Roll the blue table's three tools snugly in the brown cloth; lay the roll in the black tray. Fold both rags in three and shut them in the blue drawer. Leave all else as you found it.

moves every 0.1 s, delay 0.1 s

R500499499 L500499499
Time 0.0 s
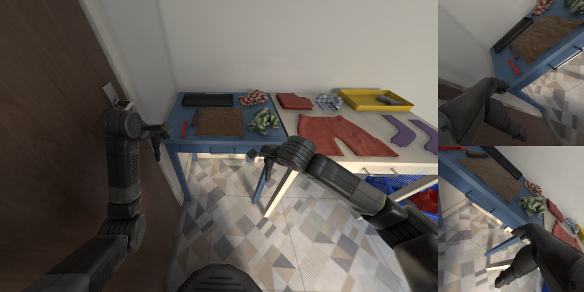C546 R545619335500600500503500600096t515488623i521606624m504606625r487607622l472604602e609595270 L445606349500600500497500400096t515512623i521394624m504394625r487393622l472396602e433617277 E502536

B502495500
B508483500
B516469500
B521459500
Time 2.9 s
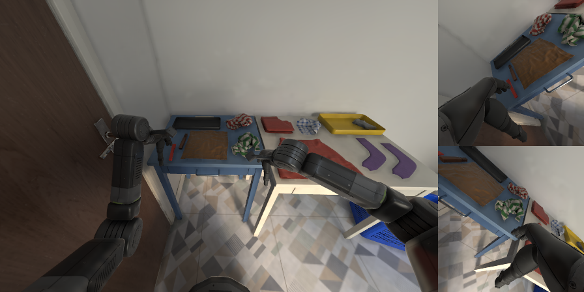C541 R546620347500600500503500600096t515488623i521606624m504606625r487607622l472604602e612587280 L445607360500600500497500400096t515512623i521394624m504394625r487393622l472396602e432617286 E502536

R500477499e500469497 L499478499e498474496
R500478499e500469498 L499479499e498474495
R500483500e499471498 L500483500e498476494
R499490500500500500500e499478498 L500490500500500500500e497483494
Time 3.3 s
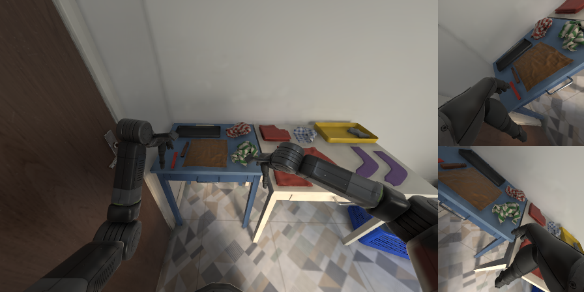C539 R546622351500600500503500600096t515488623i521606624m504606625r487607622l472604602e612585283 L445609365500600500497500400096t515512623i521394624m504394625r487393622l472396602e431617288 E502536

Re500489499
hold
R500499499
R500498499500500500500
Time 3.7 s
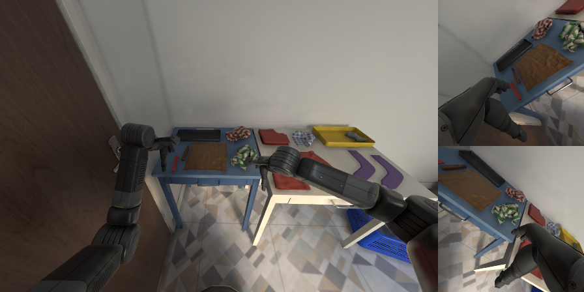C538 R546625352500600500503500600096t515488623i521606624m504606625r487607622l472604602e612583284 L446612366500600500497500400096t515512623i521394624m504394625r487393622l472396602e430616288 E502536

hold
hold
R500498499 B505500500
B513500500
B523500500
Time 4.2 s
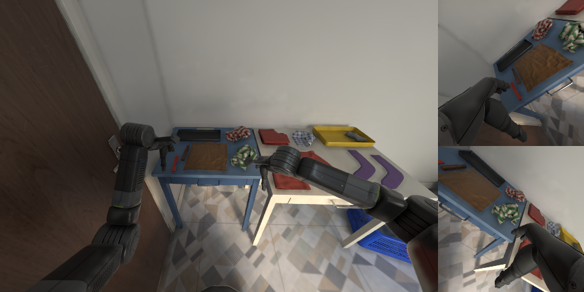C538 R546624352500600500503500600096t515488623i521606624m504606625r487607622l472604602e612583285 L446611366500600500497500400096t515512623i521394624m504394625r487393622l472396602e430616288 E502536

B533500500
B542500500
B549500500
B555500500
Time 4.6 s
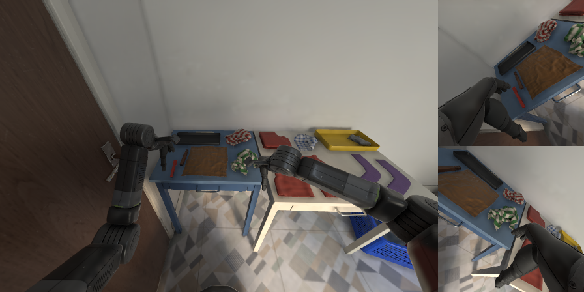C538 R546624353500600500503500600096t515488623i521606624m504606625r487607622l472604602e612583285 L445611367500600500497500400096t515512623i521394624m504394625r487393622l472396602e430616289 E502536

B559500500
B562500500
B564500500
B563500500
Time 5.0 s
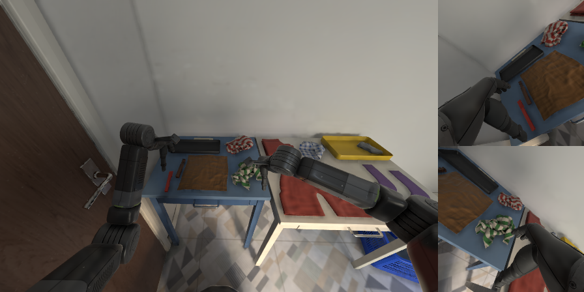C538 R546624352500600500503500600096t515488623i521606624m504606625r487607622l472604602e612583284 L446611366500600500497500400096t515512623i521394624m504394625r487393622l472396602e430616288 E502536

B563500500
B558500500
B554500500
B548500500
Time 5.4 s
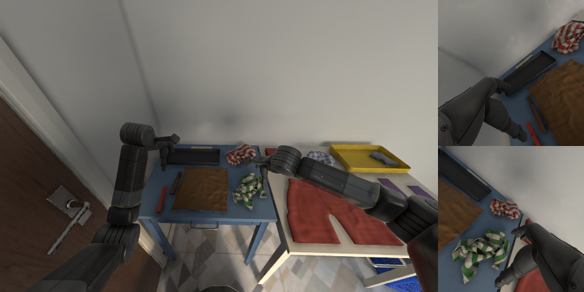C538 R546625352500600500503500600096t515488623i521606624m504606625r487607622l472604602e612583283 L446611366500600500497500400096t515512623i521394624m504394625r487393622l472396602e430616287 E502536

B541500500
B532500500
B523500500
B513500500
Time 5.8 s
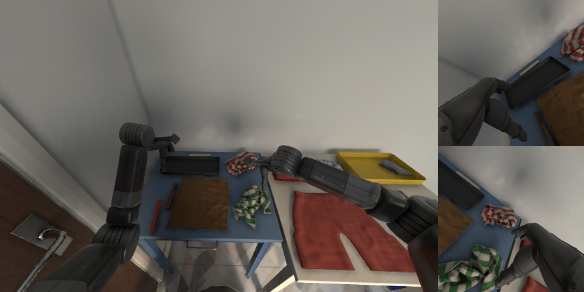C539 R546625351500600500503500600096t515488623i521606624m504606625r487607622l472604602e612583282 L446611365500600500497500400096t515512623i521394624m504394625r487393622l472396602e430616286 E502536

hold
hold
hold
hold
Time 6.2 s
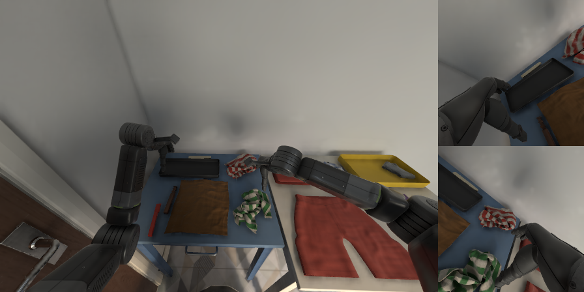C538 R546624351500600500503500600096t515488623i521606624m504606625r487607622l472604602e612583283 L445611365500600500497500400096t515512623i521394624m504394625r487393622l472396602e430616287 E502536

hold
hold
hold
hold
